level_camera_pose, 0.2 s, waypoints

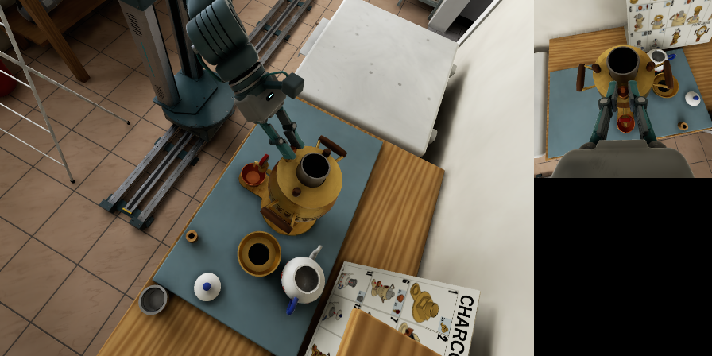R 96 442 257, 60 66 -45, -60 0 -80, 17. Camera 718, 10 91 39, 99 -11 0
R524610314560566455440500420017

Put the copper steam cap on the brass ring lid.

R524613314560566455440500420006
